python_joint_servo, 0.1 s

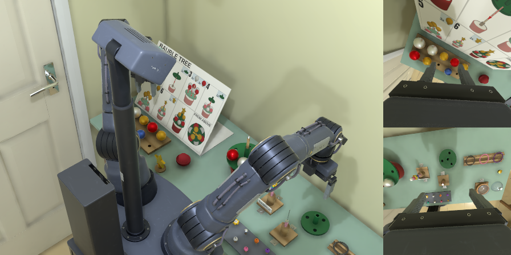R joints 6 17 5 98 -23 66 10, 444 -277 280, 0 0 -100, -2 -100 0, 110. L joints 22 22 -22 96 -7 49 -12, 381 491 180, 3 -1 -100, 43 -90 2, 55. Torso joints 557. Base. Camera -499 -785 1497, 47 54 -70, 76 -65 2
right.servo_j([0.102, 0.299, 0.089, 1.708, -0.409, 1.159, 0.171])
right.gripper.move(0.110)
left.servo_j([0.378, 0.392, -0.381, 1.678, -0.121, 0.853, -0.208])
left.gripper.move(0.055)
torso.move(0.557)
base.move(0.000, 0.000, 0.000)

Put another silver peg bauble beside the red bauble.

right.servo_j([0.101, 0.299, 0.089, 1.708, -0.409, 1.160, 0.172])
left.servo_j([0.484, 0.463, -0.410, 1.535, -0.050, 0.905, -0.199])
